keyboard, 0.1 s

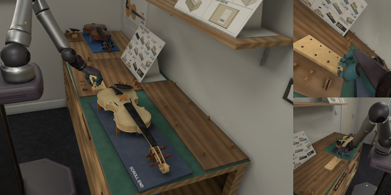R -248 722 1311, 8 100 3, 93 -9 35, 15, tips 15 32 124, 23 62 125, 6 62 125, -10 40 66, -21 39 60. Base. Camera 775, 4 52 86, 100 -8 0

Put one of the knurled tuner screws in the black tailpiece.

> f2 x1
